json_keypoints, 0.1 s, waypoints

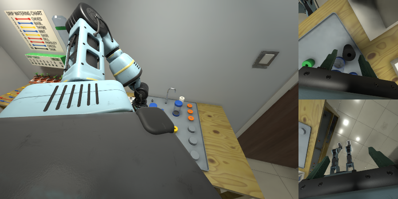R 325 -168 348, 0 0 -100, 0 -100 0, 110. L 214 468 118, -17 -1 -99, -9 100 0, 60. Base. Head 66 39. Camera 115 78 607, 32 71 -63, 91 -41 0
{"right": {"points": [324.4, -168.3, 468.3, 325.0, -103.0, 348.4, 324.9, -233.0, 348.2]}, "left": {"points": [234.2, 469.6, 235.9, 210.6, 508.0, 117.7, 217.7, 428.0, 117.6]}, "base": [0.0, 0.0, 0.000], "head": [1.151, 0.686]}

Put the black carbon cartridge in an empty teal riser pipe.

{"right": {"points": [325.0, -168.2, 468.2, 325.2, -102.9, 348.3, 325.1, -232.9, 348.0]}, "left": {"points": [234.0, 472.9, 193.8, 210.5, 511.3, 75.6, 217.4, 431.2, 75.5]}, "base": [0.2, -0.3, 0.000], "head": [1.144, 0.686]}
